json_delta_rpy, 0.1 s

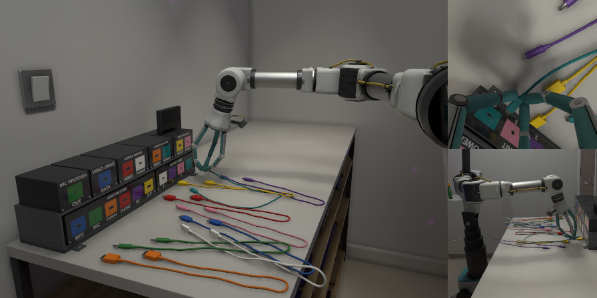R 683 -457 43, 33 -1 -95, -16 98 -6, 7, tips 0 -14 199, 5 5 197, -6 7 198. Base. Camera 199 548 393, 37 -89 -25, -93 -38 -1

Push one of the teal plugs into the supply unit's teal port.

{"arm": {"position": {"x": 1.3, "y": -1.5, "z": -0.2}, "grip": 0.00}}
